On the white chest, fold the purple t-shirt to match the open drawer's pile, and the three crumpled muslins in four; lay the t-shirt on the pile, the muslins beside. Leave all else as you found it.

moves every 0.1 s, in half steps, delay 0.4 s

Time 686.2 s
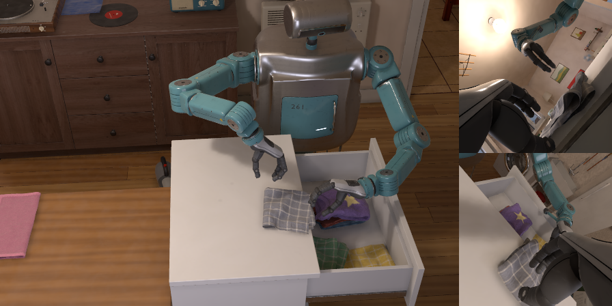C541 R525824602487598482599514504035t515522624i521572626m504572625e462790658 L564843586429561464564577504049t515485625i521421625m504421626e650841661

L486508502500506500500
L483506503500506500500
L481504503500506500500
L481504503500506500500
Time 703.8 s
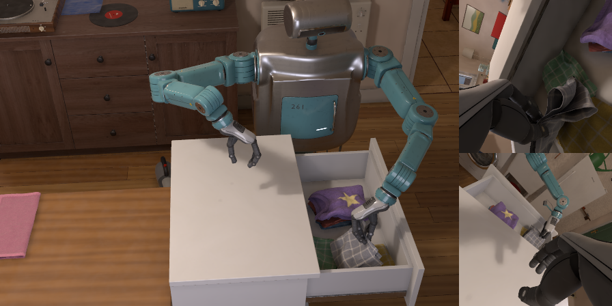C541 R507818612496598483597500477035t515522624i521572626m504572625e445793676 L599863571507593465600496509000t515465625i521450626m505451626e650814651

L520522500501498492500
L515518500501500492500
L509514500
L504508500
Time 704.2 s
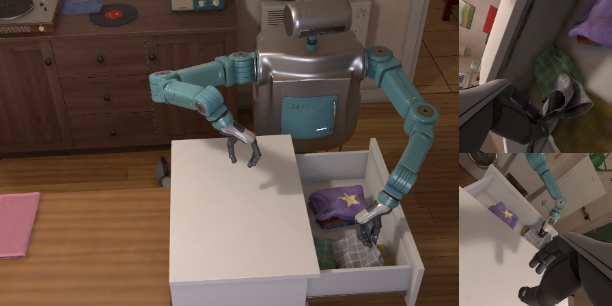C541 R507818612496598483597500477035t515522624i521572626m504572625e445793676 L603867572513593465599490510000t515465625i521450626m505451626e651814652

hold
hold
hold
L504506502499500497500
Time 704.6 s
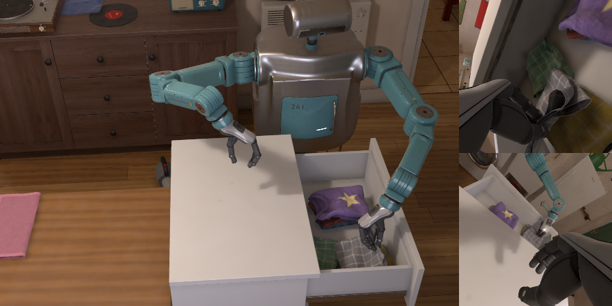C541 R507818612496598483597500477035t515522624i521572626m504572625e445793676 L607871572518592466598485510000t515465625i521450626m505451626e651815652

L506512501498500495500
L508518501499500493500
L508524501500500491500
L506528501500500491500
L506528501500500491500
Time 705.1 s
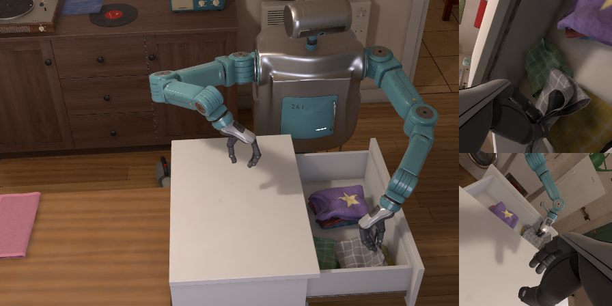C541 R507818612496598483597500477035t515522624i521572626m504572625e445793676 L607872572518592466598484510000t515465625i521450626m505451626e651815652

L504522500500500491500
L503516499501500494500
hold
L500504500
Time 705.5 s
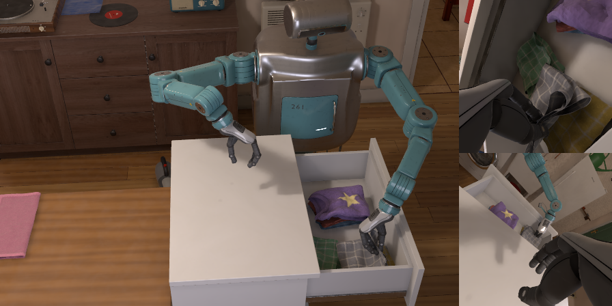C541 R507818612496598483597500477035t515522624i521572626m504572625e445793676 L609876572523591465597479510000t515465625i521450626m505451626e651816652

hold
L500500500
hold
Lt501488496i500505498m500503498
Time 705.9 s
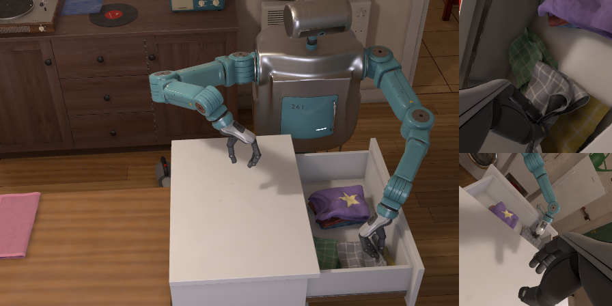C541 R507818612496598483597500477035t515522624i521572626m504572625e445793676 L610880572528590465596474510000t515465625i521450626m505451626e649818651

Lt500497498i500496500m499493499
Lt500507499i500485501m499483499
Lt500511500i500483501m500479501
Lt500512500i500484500m500486500
Lt500507500i500492499
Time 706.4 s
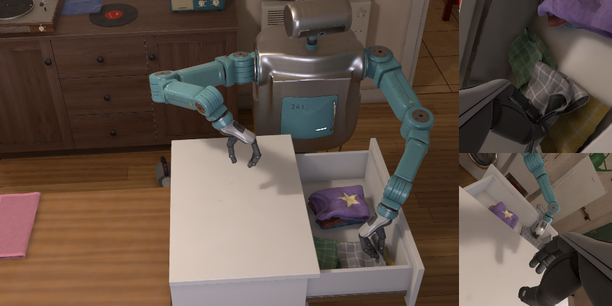C541 R507818612496598483597500477035t515522624i521572626m504572625e445793676 L610880572528590465596474510000t515465625i521449626m505451626e649818651

Lt500502500i500497499
hold
hold
hold
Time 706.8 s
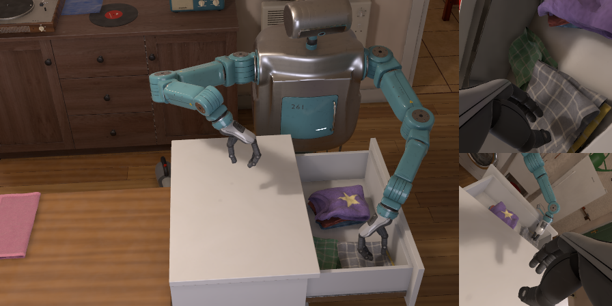C541 R507818612496598483597500477035t515522624i521572626m504572625e445793676 L610880572528590465596474510028t515475625i521432626m504431626e649818651

hold
L503500499
hold
hold
L502500501
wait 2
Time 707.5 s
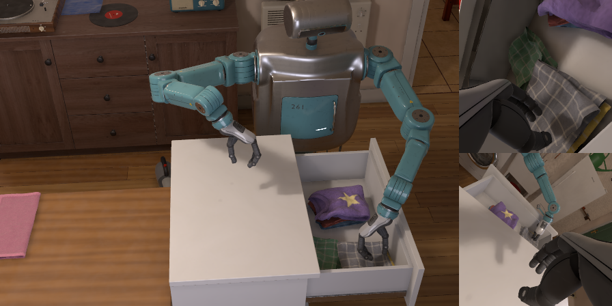C541 R507818612496598483597500477035t515522624i521572626m504572625e445793676 L610880572528590465596474510030t515475625i521430625m504431625e649818651

L500498500
hold
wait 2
L503492499
L504482500
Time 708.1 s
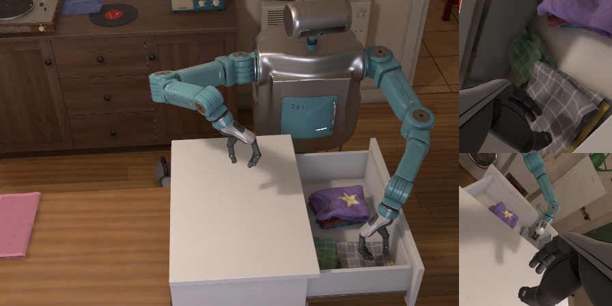C541 R507818612496598483597500477035t515522624i521572626m504572625e445793676 L610880572528590465596474510030t515475625i521430625m504431625e649818652

L506470501499500502500
L504464500500500504500e514478502
L504460500501500507500
L502458501501500507500
L499458502501500507500
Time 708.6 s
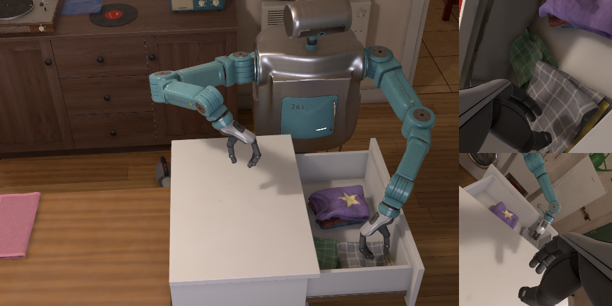C541 R507818612496598483597500477035t515522624i521572626m504572625e445793676 L611878572528590465596474510030t515475625i521430625m504431625e650817652

L497460503501500507500
L497468503502500505500
L496476500500500504500
hold
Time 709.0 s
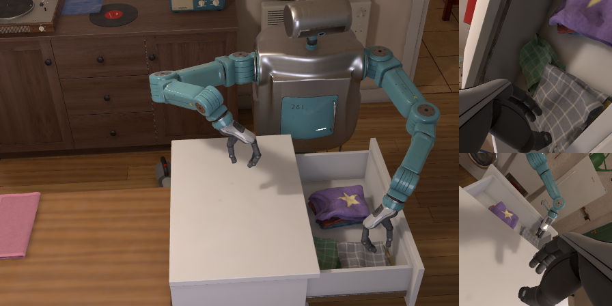C541 R507818612496598483597500477035t515522624i521572626m504572625e445793676 L612870572524591465597478510030t515475625i521430625m504431625e653813652

L500496500
hold
L500500500
hold
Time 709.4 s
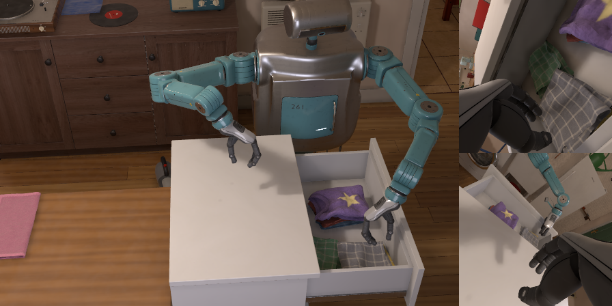C541 R507818612496598483597500477035t515522624i521572626m504572625e445793676 L611863572520592466598482510030t515475625i521430625m504431625e654810652

L496498500
L487492501500500504500
L473486501500500509500
L462482501501500512500
L456482500501498513500
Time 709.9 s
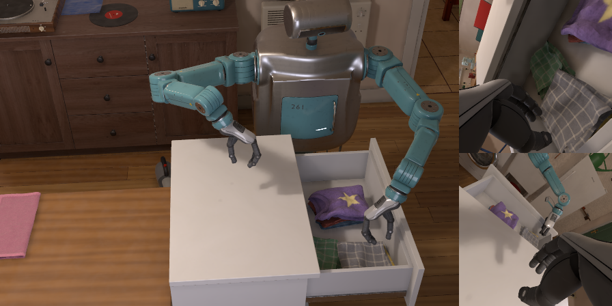C541 R507818612496598483597500477035t515522624i521572626m504572625e445793676 L611863572520592466598483510030t515475625i521430625m504431625e654810652

L456486500501498513500
L453492501501500513500
L453498501499500513500e486504496
L453500501498500510500e486502496
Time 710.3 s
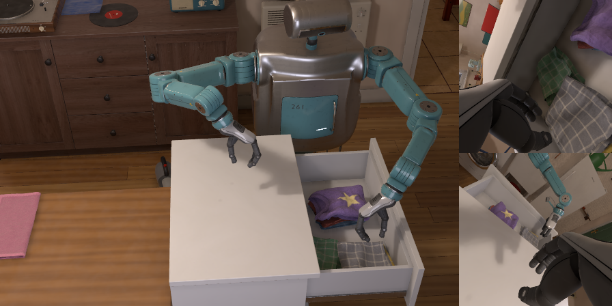C541 R507818612496598483597500477035t515522624i521572626m504572625e445793676 L606860572515593466599488510030t515475625i521430625m504431625e653810652

L451500502498500510500e485504495
L451500502500500511500
L451502502500500511500
L455500502500500511500
